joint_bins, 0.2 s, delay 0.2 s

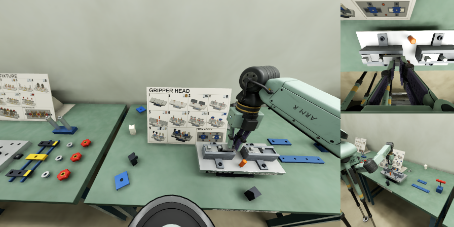R joints 100 110 -73 116 -60 106 23, 500 -235 162, -20 0 -98, -2 -100 1, 11. Torso joints 619. Base. Head 1 41. Camera 240 2 537, 76 2 -65, 2 -100 0

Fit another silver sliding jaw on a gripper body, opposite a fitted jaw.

128 126 126 130 126 126 129 1 128 128 128 128 128 128
